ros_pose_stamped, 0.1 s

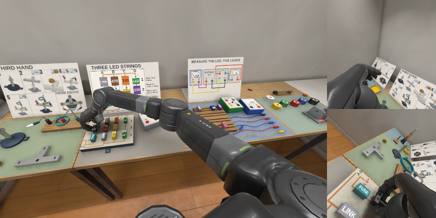R 591 114 57, 8 1 -100, 21 98 3, 13, tips 14 33 124, 23 61 125, 6 59 125, -10 43 56, -22 42 51. L 434 369 440, 77 -22 -60, -50 -79 -35, 96, tips 15 12 123, 21 -106 124, 4 -106 125, -13 -107 122, -28 -104 102. Base. Head -25 40. Camera 98 -34 561, 65 -33 -68, -43 -90 3
right_pose: {position: {x: 0.5909, y: 0.1136, z: 0.0574}, orientation: {x: 0.104, y: 0.994, z: 0.009, w: 0.041}}
right_gripper: {position: 0.0125}
right_thumb: {thumb_x: 0.0144, thumb_y: 0.0325, thumb_z: 0.1236}
right_index: {index_x: 0.0233, index_y: 0.0606, index_z: 0.1249}
right_middle: {middle_x: 0.0059, middle_y: 0.0595, middle_z: 0.1249}
right_ring: {ring_x: -0.0098, ring_y: 0.0431, ring_z: 0.0560}
right_little: {little_x: -0.0218, little_y: 0.0415, little_z: 0.0507}
left_pose: {position: {x: 0.4341, y: 0.3694, z: 0.4403}, orientation: {x: -0.835, y: 0.320, z: -0.446, w: 0.037}}
left_gripper: {position: 0.0960}
left_thumb: {thumb_x: 0.0150, thumb_y: 0.0120, thumb_z: 0.1231}
left_index: {index_x: 0.0211, index_y: -0.1056, index_z: 0.1242}
left_middle: {middle_x: 0.0040, middle_y: -0.1062, middle_z: 0.1253}
left_ring: {ring_x: -0.0126, ring_y: -0.1069, ring_z: 0.1215}
left_little: {little_x: -0.0282, little_y: -0.1044, little_z: 0.1022}
base: {forward: 0.0000, left: 0.0000, turn_left: 0.000}
head: {pan: -0.444, tilt: 0.699}

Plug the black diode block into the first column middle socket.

right_pose: {position: {x: 0.5905, y: 0.1126, z: 0.0484}, orientation: {x: 0.104, y: 0.994, z: 0.006, w: 0.039}}
right_gripper: {position: 0.0002}
right_thumb: {thumb_x: 0.0174, thumb_y: 0.0645, thumb_z: 0.1086}
right_index: {index_x: 0.0203, index_y: 0.0436, index_z: 0.1179}
right_middle: {middle_x: 0.0049, middle_y: 0.0425, middle_z: 0.1159}
right_ring: {ring_x: -0.0099, ring_y: 0.0425, ring_z: 0.0557}
right_little: {little_x: -0.0218, little_y: 0.0415, little_z: 0.0517}
left_pose: {position: {x: 0.4344, y: 0.3696, z: 0.4402}, orientation: {x: -0.835, y: 0.320, z: -0.446, w: 0.037}}
head: {pan: -0.442, tilt: 0.697}
